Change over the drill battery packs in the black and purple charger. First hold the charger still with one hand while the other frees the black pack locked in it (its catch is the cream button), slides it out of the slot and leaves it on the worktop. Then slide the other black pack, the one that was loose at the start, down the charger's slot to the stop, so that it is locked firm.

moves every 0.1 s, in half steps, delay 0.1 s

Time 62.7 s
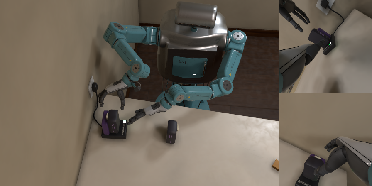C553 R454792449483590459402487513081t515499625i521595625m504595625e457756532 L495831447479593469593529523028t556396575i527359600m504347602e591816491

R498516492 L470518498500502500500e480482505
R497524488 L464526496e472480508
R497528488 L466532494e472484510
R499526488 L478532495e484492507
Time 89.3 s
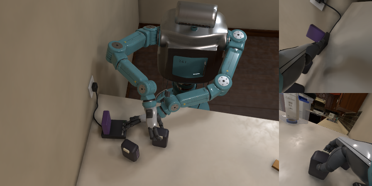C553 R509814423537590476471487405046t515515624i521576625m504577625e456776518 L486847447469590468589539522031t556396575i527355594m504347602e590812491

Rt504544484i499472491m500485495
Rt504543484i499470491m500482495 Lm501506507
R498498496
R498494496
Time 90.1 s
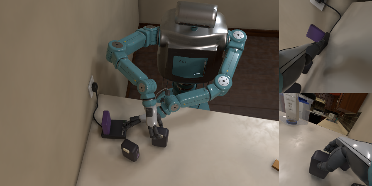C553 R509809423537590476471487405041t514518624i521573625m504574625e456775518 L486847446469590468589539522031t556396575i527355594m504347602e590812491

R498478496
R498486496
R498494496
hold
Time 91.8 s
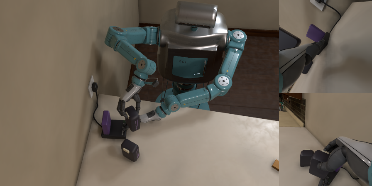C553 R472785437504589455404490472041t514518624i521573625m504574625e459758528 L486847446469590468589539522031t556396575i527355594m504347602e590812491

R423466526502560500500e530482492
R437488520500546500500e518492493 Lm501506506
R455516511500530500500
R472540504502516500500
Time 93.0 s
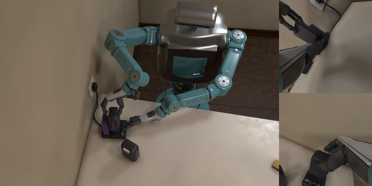C553 R453800443485590458402491515041t514518624i521573625m504574625e456763526 L486847446469590468589539522031t556396575i527355594m504347602e590813491

R498506496
Rt507545483
hold
hold
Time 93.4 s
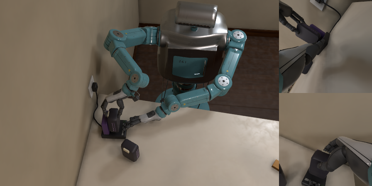C553 R453802443485590458402491515041t515518625i521573625m504574625e456764526 L486847446469590468589539522031t556396575i527355594m504347602e590812491

hold
hold
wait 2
R496506498500496500500 Lm501506507
R492512500502494502500
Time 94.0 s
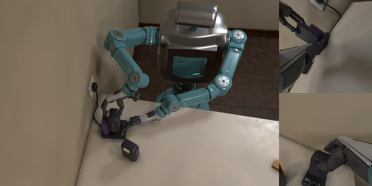C553 R453803443486590458401491514041t516518625i521573625m504574625e455764526 L486847446469590468589539522031t556396575i527355594m504347602e590812491

R492514500
R498512498
R500510496
R498510496
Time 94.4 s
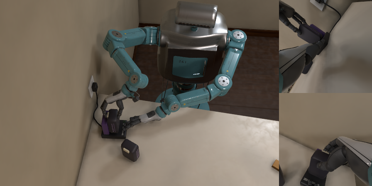C553 R453805444485590459401490512041t516518625i521573625m504574625e454765526 L486847446469590468589539522031t556396575i527355594m504346602e590812491

R498514498 Lm500506506
R498518498t505545482
R498524496
R498530496 Lm501506506
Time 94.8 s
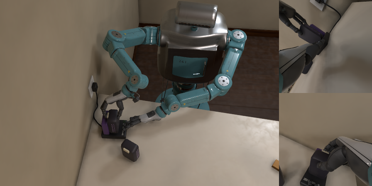C553 R453806444484589458401489512041t516518624i521573625m505574624e454765526 L486847447469590468589539522031t556396575i527355594m504347602e590812491

R498534496
R498540496t503544483
R498544494
R496546494
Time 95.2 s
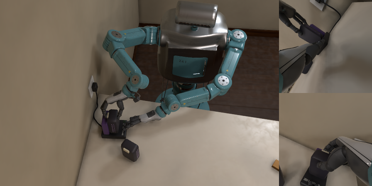C553 R453806444484589457402488512041t517518624i522574625m505574624e454766526 L486847447469590468589539523031t556396575i527355594m504347602e590812491

R496548494 Li507532524
R496550494
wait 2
R496538494 Lm502506507
R496526494
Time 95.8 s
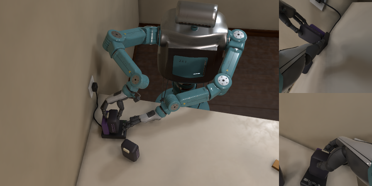C553 R453806444483588456402488512041t517518624i522574625m506574624e454766526 L486847447470590468589538523031t556396575i527355594m504347602e590812491

R496516494
R498508494e504494502
R498502496 Li507532524
R498498496
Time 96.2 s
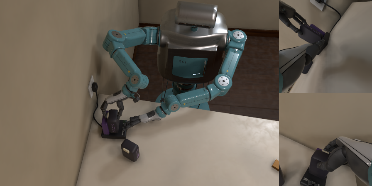C553 R453806444485590458401489512041t515518624i522573625m505574625e454765526 L486847447469590468589539522031t556396575i527355594m504346602e590813490

R496496496
R498496498 Lm501506506
hold
R498500496
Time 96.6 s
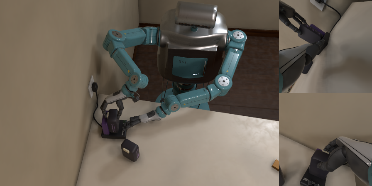C553 R453805444485590459401490512041t515518624i521573625m504574625e454765526 L486847446469590468589539522031t556396575i527355595m504347602e590813490

Lm501506506
hold
hold
Rt506544483
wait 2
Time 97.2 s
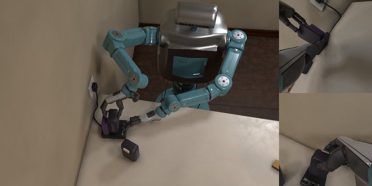C553 R453805444485590459401490512041t515518624i521573625m504574625e455765526 L486847446469590468589539522031t556396575i527355595m504347602e590813491

hold
R498498498
R498494498
R498492496
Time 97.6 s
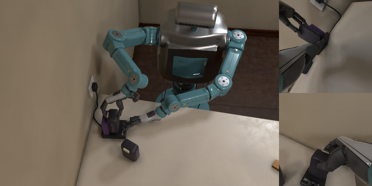C553 R453804444485590459401490512041t516518624i521573625m504574625e455765526 L486847446469590468589539522031t556396575i527355594m504347602e590813491

R498494496
hold
hold
hold
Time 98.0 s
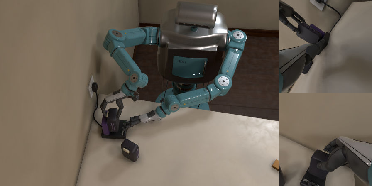C553 R453803444485590459401490512041t516518624i521573625m504574625e455764526 L486847446469590468589539522031t556396575i527355594m504347602e590813491

R500502498
R500506498
R500508496500500502500
R498510496
R500512496
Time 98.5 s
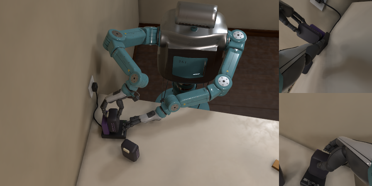C553 R453804444485590459401489512041t516518624i521573625m504574625e455764526 L486847446469590468589539522031t556396575i527355594m504347602e590813491

R498512498
R498514498 Lm501506507
R498516498
R498522496
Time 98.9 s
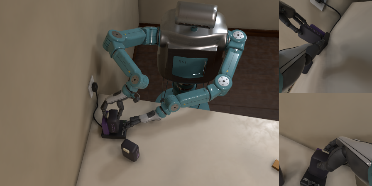C553 R453806444484589458401488512041t516518624i521573625m504574625e454765526 L486847446469590468589539522031t556396575i527355595m504347602e590813490

R498528496
R498536496 Lm501505506
R498544494
R498548494 Lm501506506
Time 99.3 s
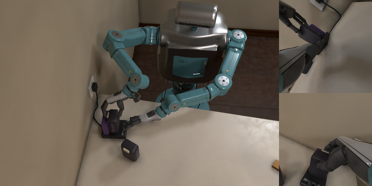C553 R453806444483589457402487512041t517518624i522574625m505574624e454766526 L486847447469590468589539523031t556396575i527355594m504346602e590812491

R498550494 Lm501508508
R498552494
R498554494 Lm501505505
hold
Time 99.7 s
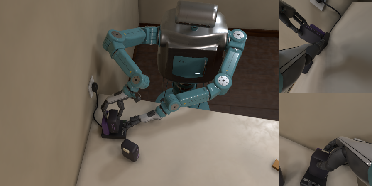C553 R453806444482588456402487512041t518519624i522574626m506575624e454766526 L486847447470590468589538523031t556396575i527355595m504347602e590812491

R496554492 Lm501506506
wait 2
R496540492
R496528492e500504498
R496518492506500494500e502498500
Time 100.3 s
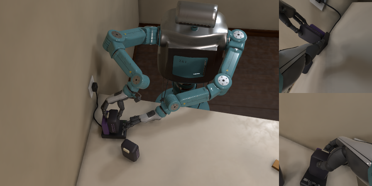C553 R453806444483588456402487512041t518519624i522574626m506575624e454766526 L486847447470590468589538523031t556396575i527355594m504346602e590812491

R496510494e502496500
R498504494
R498500496 Li507532524m501506506
R498498496
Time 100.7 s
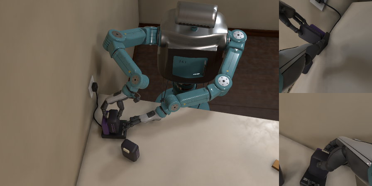C553 R453806444484590459401488512041t517519624i521574626m504574625e455765526 L486847447469590468589539522031t556396575i527355595m504347602e590812491

R498498496
hold
hold
hold
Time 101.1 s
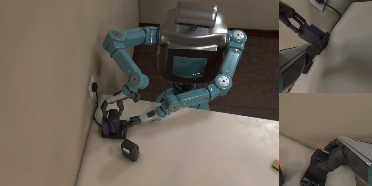C553 R453805444485590459401489512041t517519624i521574626m504574625e455765526 L486847446469590468589539522030t556396575i527355595m504347602e590812491

hold
R498494498
R498488498 Lm501506507
R498488496
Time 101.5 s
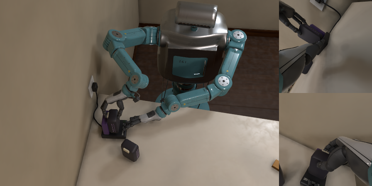C553 R453805444485590459401489512041t517519624i521574626m504574625e455764526 L486847446469590468589539522030t556396575i527355595m504347602e590812491

R498494496
R498498496 Lm501506506
hold
hold
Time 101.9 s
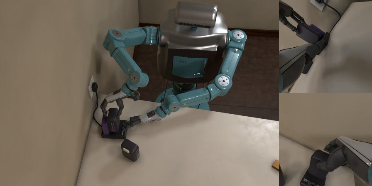C553 R453802444485590458401489512041t517519624i521574626m504574625e455764526 L486847446469590468589539522031t556396575i527355595m504347602e590812491

hold
R498508498500498502500
R500512498500496502500
R498514498
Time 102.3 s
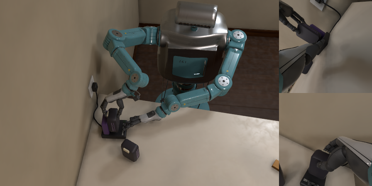C553 R453803444484590458401488511041t517519624i521574626m504574625e455764527 L486847446469590468589539522031t556396575i527355595m504347602e590812491

R498512496
R498512496
R498512496 Lm501505506
R498514498
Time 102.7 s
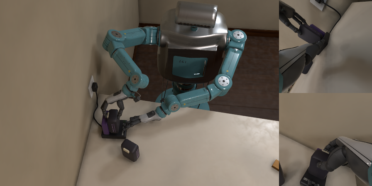C553 R453806444484589458401488510041t517519624i521574626m504574625e454765527 L486847446469590468589539522031t556396575i527355595m504347602e590812491

R498518498
R498524496
R498532496 Lm501505505
R498542496
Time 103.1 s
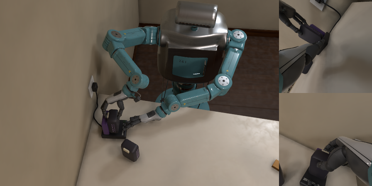C553 R453806444483589457401487511041t517519624i522574626m505574624e453766526 L486847447469590468589539522031t556396575i527355595m504346602e590812491

R498552496
R498556494e496516494 Lm501505506
R498558494e500510494
R498560492e498516492
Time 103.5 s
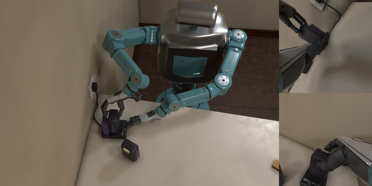C553 R453806444482588455402486511041t519519624i522575626m506575623e453765527 L486847447470590468589538523031t556396575i527355594m504346602e590812491

R496562492e496518492 Lm501504505
hold
Lm501505505
Lm501506506
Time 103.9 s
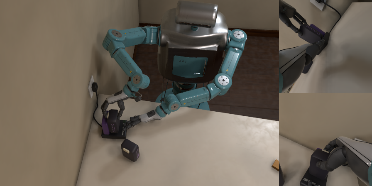C553 R453806444482588455402485511041t519519624i522575626m506575623e453765527 L486847447470590468589538523031t556396575i527355594m504346602e590812491

Lm502505505
R496558492
R496544492 Lm502506506
R496530492508500494500
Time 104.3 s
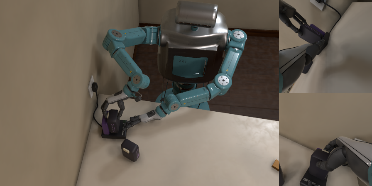C553 R453806444482588456402486510041t519519624i522575626m506575623e454765527 L486847447470590468589538523031t556396575i527355594m504346602e590812491

R496518492
R496510494
R496506494 Lm501506506
R498500496
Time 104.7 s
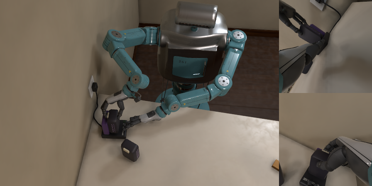C553 R453806444484589458401487510041t518519624i521574626m505574624e454765527 L486847447469590468589539522031t556396575i527355594m505347602e590813490

R498498496
R498498496 Lm501506506
hold
Lm501506507
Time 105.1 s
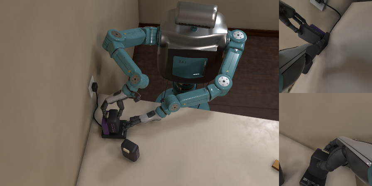C553 R453805444484589458401487510041t518519624i521574626m504574625e454765527 L486847446469590468589539522030t556396575i527355595m505347602e590813490

Li506532524m501507507
Lm501506507
Lm501506506
R498496496
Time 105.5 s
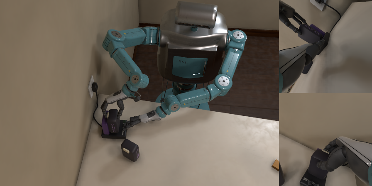C553 R453805444484589458401488510041t518519624i521574626m504574625e454765527 L486847446469590468589539522030t556396575i527355595m505347602e590813490

R498492498
R498490498
R498494496
R498498496
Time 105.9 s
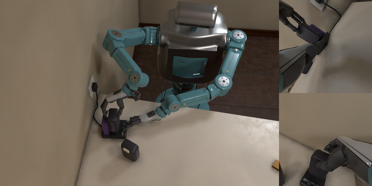C553 R453803444485589458401488510041t518519624i521574626m504574625e454764527 L486847446469590468589539522030t556396575i527355595m505347602e590813490

Lm500506507
hold
hold
R498508496502498500500t503546481i499468489m501482494 Lm501506506
R498514498502496502500t504547480
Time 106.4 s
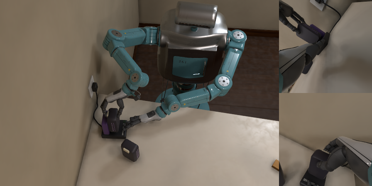C553 R453803444485590458401488509040t518519624i522574626m504574625e454764527 L486847447469589468589539522030t556396575i527355595m504347602e590813490

R498516498i498467488
R498516496
R498518496
R498522496e500500500
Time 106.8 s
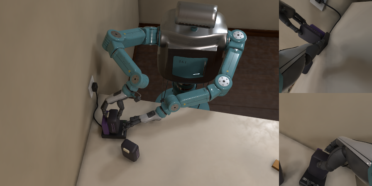C553 R453806444484589458401486508040t518519624i517574625m504574625e453765527 L486847446469589468589539522030t556396575i527355595m504347602e590813490

R498530498
R498540496
R498548496
R498554496
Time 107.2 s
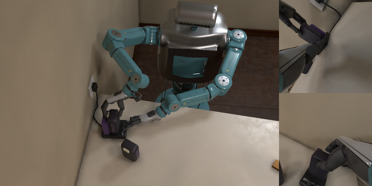C553 R453806444483588456401485508040t518519624i517574625m505574624e453765527 L486847447469590468589539523030t556396575i527355595m504347602e590812491

R496558494 Li506532524
R496560494
R496562494
hold
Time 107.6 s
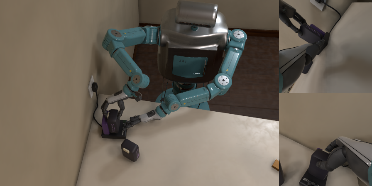C553 R453806444482588455402484508040t520520624i517575625m506575623e453765527 L486847447470590468589538523031t556396575i527355595m504347602e590812491

R496562494
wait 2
R496550492
R496536492 Li507532524
R494526494
